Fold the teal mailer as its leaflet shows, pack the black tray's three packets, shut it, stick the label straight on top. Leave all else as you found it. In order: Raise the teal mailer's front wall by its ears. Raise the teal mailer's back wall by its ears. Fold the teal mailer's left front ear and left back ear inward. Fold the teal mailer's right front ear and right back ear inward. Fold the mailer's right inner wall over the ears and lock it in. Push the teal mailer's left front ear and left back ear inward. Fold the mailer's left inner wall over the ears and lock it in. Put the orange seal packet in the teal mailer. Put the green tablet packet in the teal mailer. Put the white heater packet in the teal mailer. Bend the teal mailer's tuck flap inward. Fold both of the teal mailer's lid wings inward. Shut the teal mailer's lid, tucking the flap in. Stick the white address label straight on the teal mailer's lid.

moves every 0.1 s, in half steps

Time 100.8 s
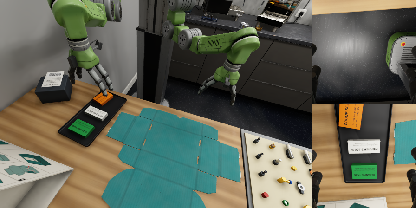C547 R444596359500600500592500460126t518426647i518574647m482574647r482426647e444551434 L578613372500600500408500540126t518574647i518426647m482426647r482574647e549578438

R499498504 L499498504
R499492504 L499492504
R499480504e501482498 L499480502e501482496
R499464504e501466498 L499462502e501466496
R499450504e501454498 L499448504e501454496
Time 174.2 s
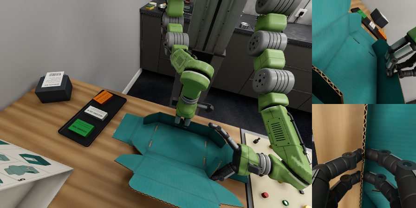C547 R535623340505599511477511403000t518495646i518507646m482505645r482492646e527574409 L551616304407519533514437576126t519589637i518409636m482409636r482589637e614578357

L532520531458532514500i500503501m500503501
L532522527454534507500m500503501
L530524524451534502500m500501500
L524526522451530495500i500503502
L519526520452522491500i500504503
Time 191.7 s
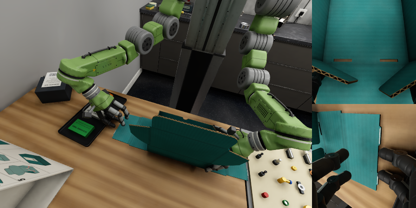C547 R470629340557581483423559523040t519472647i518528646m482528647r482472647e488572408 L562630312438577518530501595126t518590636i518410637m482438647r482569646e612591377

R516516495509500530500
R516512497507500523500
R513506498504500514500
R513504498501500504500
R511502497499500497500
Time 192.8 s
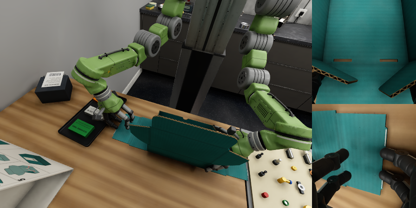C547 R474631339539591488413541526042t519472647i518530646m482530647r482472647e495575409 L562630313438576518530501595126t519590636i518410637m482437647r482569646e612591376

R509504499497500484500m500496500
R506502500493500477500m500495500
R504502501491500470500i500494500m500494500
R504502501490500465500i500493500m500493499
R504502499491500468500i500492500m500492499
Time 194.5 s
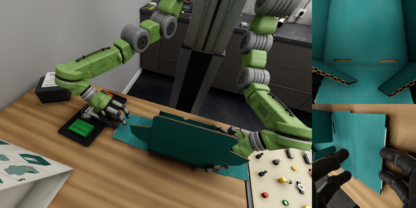C547 R472627340569569479434572520042t519472647i518530647m482530647r482472647e483569407 L562630312438577518530501596126t518590636i518410637m482437647r482569646e612591377

R523468494i500486497m500486497
R528466492499498496500
R534468492
R536472490i500496500m500496500
R535476490498500493500i500501502m500501502
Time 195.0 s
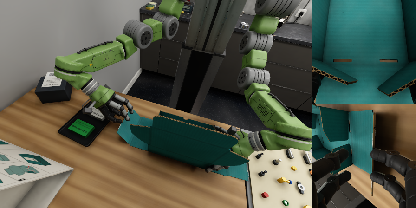C547 R477618338569569479434572519028t519472647i518516644m482516643r482472647e486565407 L562630312438576518530501596126t518590636i518410637m482437647r482569646e612591376

R525482493499500491500i500505502m500505502
R491494503501500498500i500507503m500507503
R456512514503500509500i500508502m500509502
R445546516505500518500i500507501m500508501
R456574514504500520500i500505500
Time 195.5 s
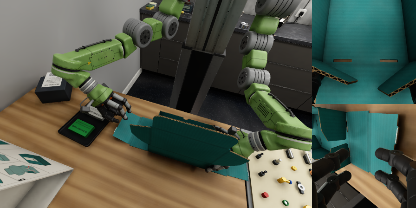C547 R474618339567571480432570520035t519472647i518523646m482524646r482472647e484565407 L562630312438576518530501596126t518590636i518410637m482437647r482569646e612591377

R476556509504500514500i500504500
R491520503i500502500
R500502500
hold
Li500505504
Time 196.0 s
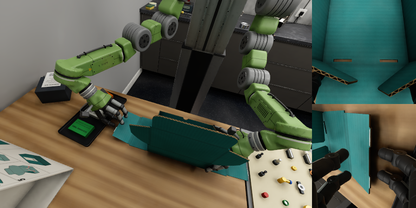C547 R469628341561577482426564522040t519472647i518528647m482528647r482472647e484568407 L562630312438576518530501596126t518590636i518410637m482437647r482569646e612591377

hold
hold
Lm500502501
hold
Li500507505
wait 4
R514508496
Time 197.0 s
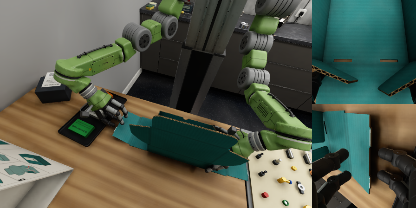C547 R470628341561577482426564522040t519472647i518528647m482528647r482472647e484568407 L562630312438576518529501596126t518590636i518408637m482437648r482569646e612591377

R530514492
R538508491499500496500
R538496491496502492500
R529480494495502488500
R519464500496500486500
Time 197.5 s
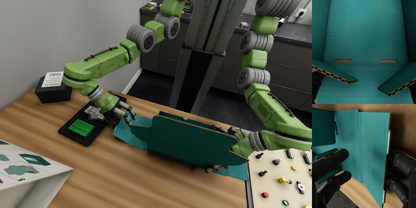C547 R478626338566572479431569521040t519472647i518528647m482528647r482472647e488570408 L562630312438576518529501596126t518590636i518408637m482437648r482569646e612591377

R516450501495498482500
R520442502494500477500
R525436499491500470500
R534438500488500463500
R540442498488500463500e492482498 Le497510497
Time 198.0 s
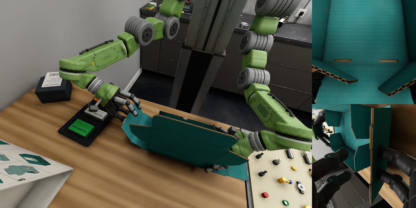C547 R486610338582552474450586514041t519472647i518529647m482529647r482472647e487563409 L561630312438576518530501595126t518590636i518408637m482437648r482569646e612591377

R547450496490498465500
R550462493490498465500i500498500
R552472489490500464500
R550480488492500466500
R548486488494500473500
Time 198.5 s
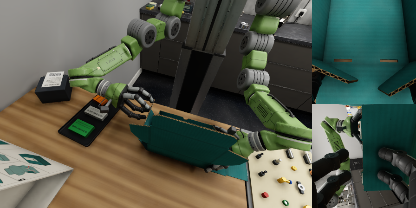C547 R499601335593523472478597506040t519472647i518528647m482528647r482472647e489565409 L561630312438576519530501595126t518590636i518408637m482437648r482569646e612592376

R543492488495500482500
R539496489495500488500
R539500489498500493500
R535506490499500496500
R511522491
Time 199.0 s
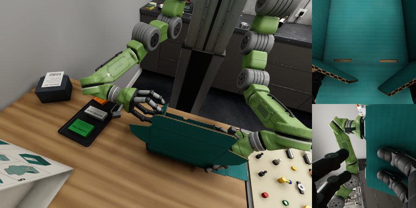C547 R508600332595515471486599504039t519472647i518527647m482528646r482472647e494568409 L561630312438576519530501595126t518590636i518408637m482437648r482569646e612592376

R484536491499502502500
R470544489500514508500i500501500
R471546487500526515500i500502500
R479542487500532521500m500503501
R490534484499532529500
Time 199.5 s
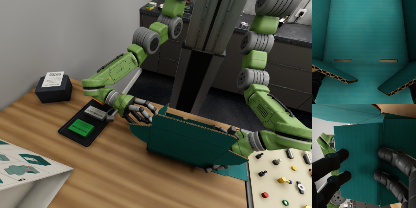C547 R502612328586525455475597507040t519472647i518528647m482523645r482472647e494574412 L561630312438576518530501595126t518590636i518409637m482437648r482569646e612592376

R501524484499530535500m500508502
R505516485498528539500m500509503
R509508486500526542500m500506502
R510504488499524544500m500501500
R509502490499520544500m500498499
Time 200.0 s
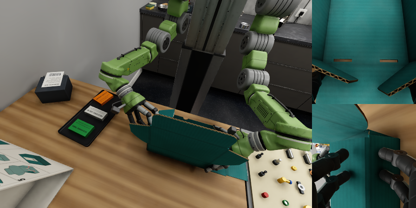C547 R503616324559552438445582516040t519472647i518528647m482531647r482471647e508578425 L561630312438576519530501595126t518590636i518409637m482437648r482569646e612592376

R511504491501518544500m500497499
R513506492500516546500r500502500
R513508493498514546500
R512508495499510544500r500503500
R509506497498508539500
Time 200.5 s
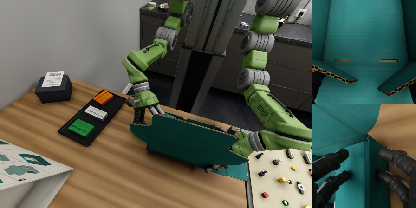C547 R505617322527569433420555524040t519472647i518528647m482528647r482471647e518579434 L561630312438576519530501595126t518590636i518409637m482437648r482569646e612592376

R507504498499506525500
Rr500503499
R500504500r500503499
hold
R500504500501500504500t500503500i500497500m500497500r500501500
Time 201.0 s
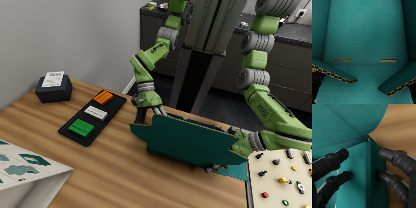C547 R505618322521570432416549525040t519472647i518528647m482528647r482471646e520580436 L561630312438576519530501595126t518590636i518409637m482437648r482569646e612592376

R504510499501504523500t500505500i500495500m500495500r500500501e510516509 Le497500501
R509516499499508544500t500505500m500495500e519522520
R509522499498508554500t500505500i500495500m500498500e518522522 Le497502501
R506524495497506556500t500505500i500495500m500501500r500501500
R502524494495504551500t500505500i500495500m500501500
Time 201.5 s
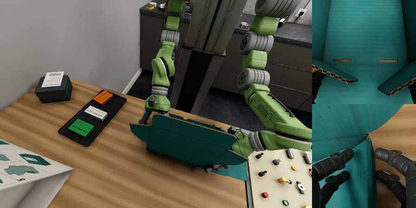C547 R506622321488571431405513529025t519480647i518521647m482525647r482470647e524584440 L561630312438576519530501595126t518590636i518409637m482437648r482569646e612592376

R499522497493502544500t500505500i500495500
R496518501492500531500t500505500i500501500
R493514502490500520500t500505500i500501500
R491508501489500507500t500505500
R491504501492500498500t500505500
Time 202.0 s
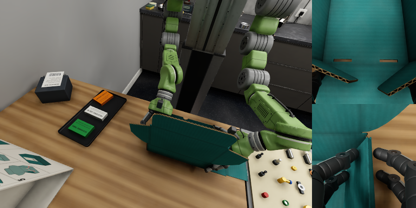C547 R504625321475562425404497529018t519486647i518521647m482525647r482469647e525588444 L561630312438576519530501595126t518590636i518409637m482437648r482569646e612592376

R491502501495500488500t500504498i500493498m500493498r500508498
R494500500495502484500t500513493i500480492m500479493r500522493
R494500500495502484500t500522488i500469485m500468486r500533487
R493498502496500486500t500524486i500471484m500471485r500531487
R497496503497500491500t500522488i500475487m500477489r500516494
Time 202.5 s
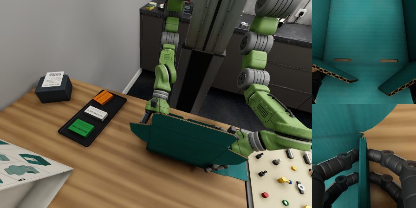C547 R503625321482561423405509529004t518489645i518509643m482512642r482488642e525588445 L561630312438576519530501595126t519590636i518409638m482437648r482569646e612592376

R499494502i500478489m500479490r500512496
R500496500t501523487r500511496
hold
Rt501520490i500481491m500481492r500508497
R500506500499502502500t500516492i500485493m500486494r500503499
R500514500498502506500t500514493i500489495m500489496r500499500
R500522500t500513494i500490496m500491497r500498501
